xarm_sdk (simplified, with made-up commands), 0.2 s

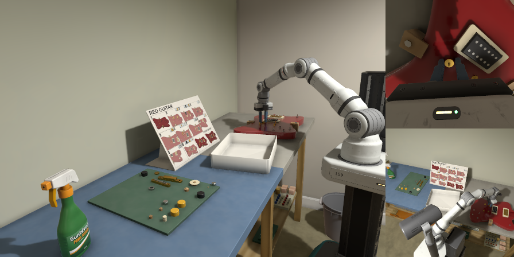R -214 -630 63, 0 0 -100, -81 58 0, 25. Base. Camera 1305 257 501, -67 -69 -26, -71 71 -5
arm.set_servo_cartesian([-214.2, -629.6, 62.6, 180.0, 0.1, -125.7])
arm.set_gripper_position(191)
base.move(0.0, 0.0, 0.0)

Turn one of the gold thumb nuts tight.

arm.set_servo_cartesian([-214.2, -629.4, 62.4, 180.0, 0.1, -125.1])
arm.set_gripper_position(113)
base.move(0.1, 0.0, 0.0)
